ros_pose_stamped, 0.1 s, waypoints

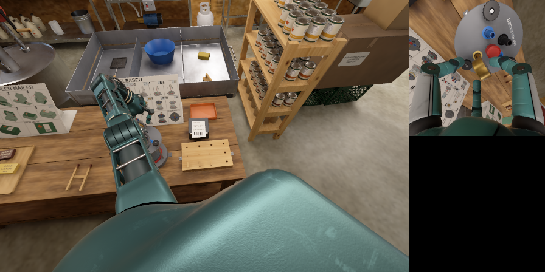R 621 -182 246, -3 12 -99, 21 97 11, 56, tips 0 -36 153, 31 18 152, -32 18 152. Base. Head -46 57. Camera 78 -50 880, 37 -39 -84, -72 -69 0
pose: {position: {x: 0.6209, y: -0.1820, z: 0.2463}, orientation: {x: -0.105, y: -0.992, z: -0.060, w: 0.021}}
gripper: {position: 0.0559}
thumb: {thumb_x: 0.0000, thumb_y: -0.0361, thumb_z: 0.1529}
index: {index_x: 0.0311, index_y: 0.0180, index_z: 0.1524}
middle: {middle_x: -0.0318, middle_y: 0.0184, middle_z: 0.1523}
base: {forward: 0.0000, left: 0.0000, turn_left: 0.000}
head: {pan: -0.805, tilt: 1.001}

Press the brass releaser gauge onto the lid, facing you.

pose: {position: {x: 0.6202, y: -0.1815, z: 0.2561}, orientation: {x: -0.105, y: -0.993, z: -0.053, w: 0.020}}
gripper: {position: 0.0548}
thumb: {thumb_x: 0.0000, thumb_y: -0.0356, thumb_z: 0.1528}
index: {index_x: 0.0305, index_y: 0.0180, index_z: 0.1526}
middle: {middle_x: -0.0304, middle_y: 0.0180, middle_z: 0.1523}
head: {pan: -0.795, tilt: 1.001}
